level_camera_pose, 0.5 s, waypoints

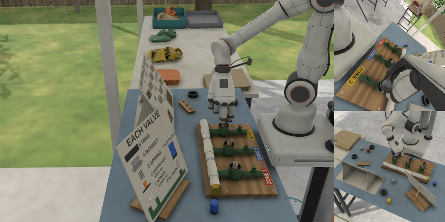R 241 752 1225, 1 98 20, -7 20 -98, 25, tips 22 42 176, 34 88 178, 9 88 178, -14 60 79, -31 60 72. Base. Camera 1723, -1 51 86, 100 1 0
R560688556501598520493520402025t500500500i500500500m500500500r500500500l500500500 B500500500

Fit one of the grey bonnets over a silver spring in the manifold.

R560692557501598520493520402010t501512497i499494498m500493497l501500501
